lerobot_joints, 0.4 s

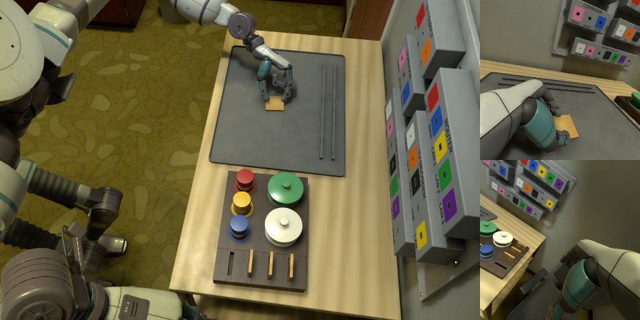R joints 44 103 19 127 -87 74 -138, 576 -395 321, 0 0 -100, 100 0 0, 119, tips 21 -14 152, 30 130 154, 6 130 155. L joints 111 83 -91 104 121 -25 15, 727 395 26, 5 -71 -70, -100 -7 0, 21, tips 23 -29 153, 23 -86 154, 9 -55 81. Torso joints 282. Base. Camera 727 -524 1060, -7 54 -84, 99 12 -1
{"right_j1.pos": 43.6, "right_j2.pos": 103.5, "right_j3.pos": 18.8, "right_j4.pos": 126.8, "right_j5.pos": -87.3, "right_j6.pos": 73.9, "right_j7.pos": -138.0, "right_grip.pos": 100, "right_thumb_x.pos": 21.3, "right_thumb_y.pos": -13.5, "right_thumb_z.pos": 151.9, "right_index_x.pos": 30.0, "right_index_y.pos": 129.6, "right_index_z.pos": 153.6, "right_middle_x.pos": 5.7, "right_middle_y.pos": 130.3, "right_middle_z.pos": 154.5, "left_j1.pos": 111.4, "left_j2.pos": 83.0, "left_j3.pos": -91.3, "left_j4.pos": 103.8, "left_j5.pos": 120.9, "left_j6.pos": -24.7, "left_j7.pos": 15.2, "left_grip.pos": 18, "left_thumb_x.pos": 23.0, "left_thumb_y.pos": -29.3, "left_thumb_z.pos": 152.7, "left_index_x.pos": 22.8, "left_index_y.pos": -86.4, "left_index_z.pos": 154.3, "left_middle_x.pos": 8.7, "left_middle_y.pos": -55.3, "left_middle_z.pos": 81.4, "t1.pos": 281.6, "forward.pos": 0.0, "left.pos": 0.0, "turn_left.pos": 0.0}

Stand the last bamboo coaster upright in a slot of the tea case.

{"right_j1.pos": 43.5, "right_j2.pos": 103.6, "right_j3.pos": 18.8, "right_j4.pos": 126.8, "right_j5.pos": -87.2, "right_j6.pos": 73.8, "right_j7.pos": -138.0, "right_grip.pos": 100, "right_thumb_x.pos": 21.2, "right_thumb_y.pos": -13.5, "right_thumb_z.pos": 151.9, "right_index_x.pos": 30.0, "right_index_y.pos": 129.5, "right_index_z.pos": 153.6, "right_middle_x.pos": 5.7, "right_middle_y.pos": 130.2, "right_middle_z.pos": 154.5, "left_j1.pos": 112.4, "left_j2.pos": 82.1, "left_j3.pos": -90.3, "left_j4.pos": 102.9, "left_j5.pos": 119.5, "left_j6.pos": -26.3, "left_j7.pos": 17.4, "left_grip.pos": 5, "left_thumb_x.pos": 22.4, "left_thumb_y.pos": -41.4, "left_thumb_z.pos": 149.7, "left_index_x.pos": 23.8, "left_index_y.pos": -74.4, "left_index_z.pos": 151.4, "left_middle_x.pos": 8.7, "left_middle_y.pos": -55.4, "left_middle_z.pos": 78.4, "t1.pos": 281.6, "forward.pos": 0.0, "left.pos": 0.2, "turn_left.pos": 0.0}
